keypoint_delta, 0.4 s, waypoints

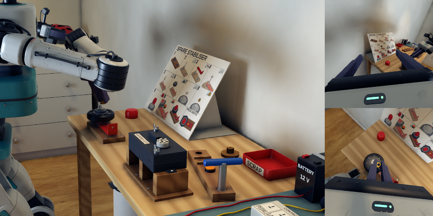R -202 439 1613, 25 86 44, 87 0 -49, 14. L -333 290 1980, 93 17 -34, -29 -24 -93, 128. Base. Camera 560, 0 28 96, 100 -2 0

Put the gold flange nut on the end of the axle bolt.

R488511518513500493489500507 L500500500 B500500500
